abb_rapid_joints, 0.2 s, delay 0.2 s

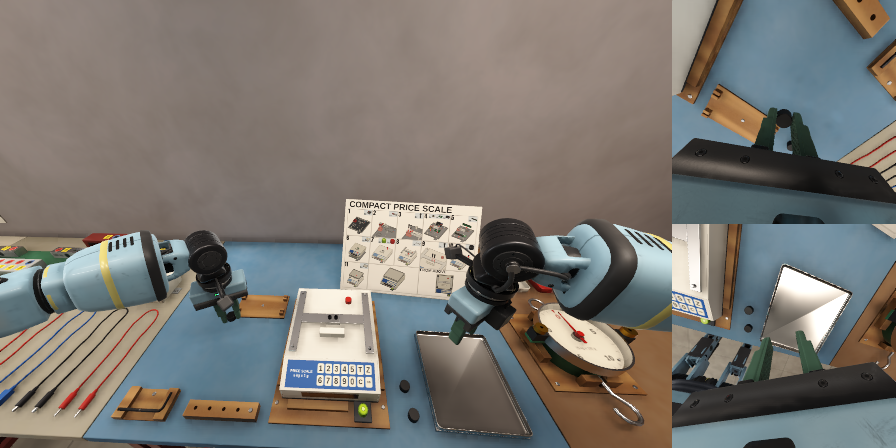R joints 98 55 -88 122 -92 90 -144, 379 -237 185, 1 0 -100, 51 -86 0, 33. L joints 90 51 -93 99 82 -81 -106, 463 281 92, -1 0 -100, -42 91 0, 20. Torso joints 507. Base. Camera 116 3 602, 84 3 -55, 3 -100 0
T_ROB_R: MoveAbsJ [97.7,55.1,-88.1,121.9,-91.6,90.4,-143.7], vmax, fine, tool0;
T_ROB_R: g_MoveTo 33.3;
T_ROB_L: MoveAbsJ [89.9,50.7,-92.7,98.8,82.2,-80.6,-106.1], vmax, fine, tool0;
T_ROB_L: g_MoveTo 20.3;
Set_torso [506.7];
Set_base [0.0,0.0,0.0];

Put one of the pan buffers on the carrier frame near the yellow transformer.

T_ROB_R: MoveAbsJ [97.6,55.1,-88.1,121.9,-91.6,90.3,-143.8], vmax, fine, tool0;
T_ROB_R: g_MoveTo 32.8;
T_ROB_L: MoveAbsJ [93.2,44.0,-93.5,108.5,82.9,-84.0,-102.1], vmax, fine, tool0;
T_ROB_L: g_MoveTo 0.5;
Set_base [-0.1,0.0,0.0];
